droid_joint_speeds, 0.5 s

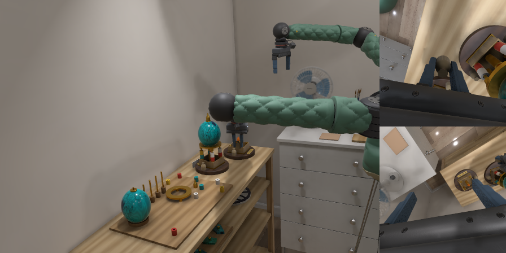R joints 119 40 -95 102 -66 98 -118, 727 -143 1328, 0 0 -100, 0 100 0, 110. L joints 100 40 -111 101 95 -74 -2, 796 175 966, 0 0 -100, 87 48 0, 27. Torso joints 698. Base. Camera -373 1497 1644, 73 -62 -30, -67 -74 -9

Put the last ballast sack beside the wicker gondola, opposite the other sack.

[0.00, 0.00, 0.00, 0.00, 0.00, 0.00, 0.00, 0.00, -0.06, -0.42, 0.08, -0.41, 0.10, -0.04, 0.01, 0.83, 0.000, 0.000, 0.000, 0.000]
